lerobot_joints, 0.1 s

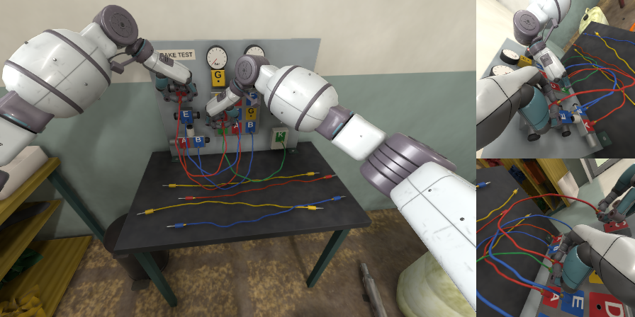R joints 110 21 -62 74 80 -70 -53, 922 27 193, 37 -6 -93, -1 100 -7, 0, tips 23 43 133, 27 70 136, 9 56 79. L joints 111 36 -51 79 87 -78 -54, 912 167 304, 37 4 -93, -11 99 0, 0, tips 24 -43 133, 27 -71 135, 9 -56 79. Torso joints 314. Base. Head -3 38. Camera 255 -4 557, 79 -3 -62, -4 -100 0
{"right_j1.pos": 109.6, "right_j2.pos": 21.3, "right_j3.pos": -61.8, "right_j4.pos": 73.5, "right_j5.pos": 80.1, "right_j6.pos": -69.8, "right_j7.pos": -53.1, "right_grip.pos": 0, "right_thumb_x.pos": 23.0, "right_thumb_y.pos": 42.6, "right_thumb_z.pos": 133.1, "right_index_x.pos": 27.1, "right_index_y.pos": 69.9, "right_index_z.pos": 135.7, "right_middle_x.pos": 8.7, "right_middle_y.pos": 56.2, "right_middle_z.pos": 78.6, "left_j1.pos": 110.9, "left_j2.pos": 36.1, "left_j3.pos": -51.1, "left_j4.pos": 78.8, "left_j5.pos": 86.8, "left_j6.pos": -78.0, "left_j7.pos": -54.4, "left_grip.pos": 0, "left_thumb_x.pos": 24.3, "left_thumb_y.pos": -43.2, "left_thumb_z.pos": 133.1, "left_index_x.pos": 27.0, "left_index_y.pos": -70.9, "left_index_z.pos": 135.4, "left_middle_x.pos": 8.8, "left_middle_y.pos": -55.6, "left_middle_z.pos": 78.5, "t1.pos": 314.4, "forward.pos": 0.0, "left.pos": 0.0, "turn_left.pos": 0.0, "pan.pos": -2.5, "tilt.pos": 38.1}

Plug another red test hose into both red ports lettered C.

{"right_j1.pos": 110.0, "right_j2.pos": 20.3, "right_j3.pos": -61.6, "right_j4.pos": 71.4, "right_j5.pos": 80.5, "right_j6.pos": -70.0, "right_j7.pos": -54.5, "right_grip.pos": 0, "right_thumb_x.pos": 24.0, "right_thumb_y.pos": 47.9, "right_thumb_z.pos": 130.9, "right_index_x.pos": 28.1, "right_index_y.pos": 63.9, "right_index_z.pos": 132.7, "right_middle_x.pos": 8.7, "right_middle_y.pos": 56.3, "right_middle_z.pos": 78.6, "left_j1.pos": 111.7, "left_j2.pos": 35.1, "left_j3.pos": -51.3, "left_j4.pos": 77.0, "left_j5.pos": 86.6, "left_j6.pos": -78.4, "left_j7.pos": -54.5, "left_grip.pos": 0, "left_thumb_x.pos": 25.2, "left_thumb_y.pos": -47.9, "left_thumb_z.pos": 131.0, "left_index_x.pos": 28.0, "left_index_y.pos": -66.0, "left_index_z.pos": 132.6, "left_middle_x.pos": 8.8, "left_middle_y.pos": -54.9, "left_middle_z.pos": 79.0, "t1.pos": 314.4, "forward.pos": -0.1, "left.pos": 0.0, "turn_left.pos": 0.0, "pan.pos": -2.5, "tilt.pos": 38.1}
